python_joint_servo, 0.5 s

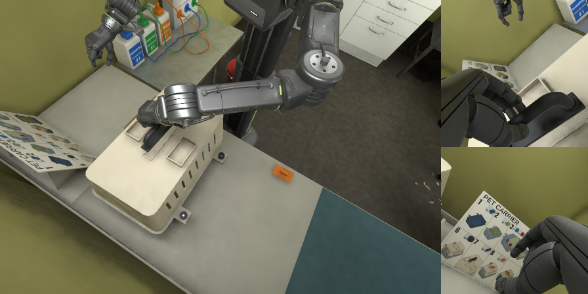R joints 62 51 -74 111 24 -60 65, 593 -173 346, 31 3 -95, 94 10 31, 18, tips 12 18 105, 12 61 105, 6 37 62, -8 34 55, -18 33 50. L joints 88 39 -93 73 117 -59 -48, 604 144 377, 0 0 -100, -28 96 0, 11, tips 12 -27 104, 21 -50 105, 5 -51 105, -9 -36 47, -18 -35 43. Torso joints 922. Base. Camera 753 453 903, -39 -24 -89, -71 69 12
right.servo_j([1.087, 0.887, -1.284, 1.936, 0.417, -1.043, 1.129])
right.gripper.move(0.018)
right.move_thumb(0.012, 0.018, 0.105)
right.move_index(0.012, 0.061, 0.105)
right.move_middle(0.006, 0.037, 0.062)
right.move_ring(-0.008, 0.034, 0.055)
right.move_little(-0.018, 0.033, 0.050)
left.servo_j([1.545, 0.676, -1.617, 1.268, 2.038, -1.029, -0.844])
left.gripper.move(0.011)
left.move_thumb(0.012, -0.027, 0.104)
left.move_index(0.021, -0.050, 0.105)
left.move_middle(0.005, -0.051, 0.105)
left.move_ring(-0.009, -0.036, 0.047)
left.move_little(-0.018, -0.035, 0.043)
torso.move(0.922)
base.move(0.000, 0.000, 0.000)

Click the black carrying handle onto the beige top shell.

right.move_thumb(0.012, 0.017, 0.105)
left.servo_j([1.496, 0.669, -1.616, 1.261, 2.021, -0.994, -0.862])
left.gripper.move(0.000)
left.move_thumb(0.013, -0.043, 0.098)
left.move_index(0.019, -0.042, 0.102)
left.move_middle(0.004, -0.043, 0.102)
base.move(0.000, 0.000, -0.001)
